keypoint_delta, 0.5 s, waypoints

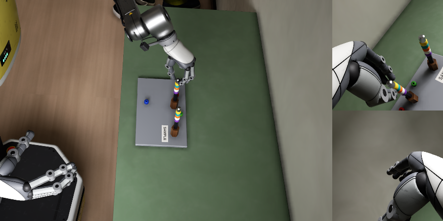R -166 886 533, 63 -7 77, 77 4 -63, 104, tips 9 -10 133, 25 112 135, 7 113 135, -11 113 131. L 150 1278 1079, -1 100 -1, -90 -1 45, 16, tips 16 -34 135, 25 -65 136, 7 -67 136, -11 -43 71. Base. Camera 1444, 7 80 59, 100 -9 0

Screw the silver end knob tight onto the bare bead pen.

R500500499500501500500501500 L498500497517501486492500518t501493499i500506499m500507499r500500500 B500500500
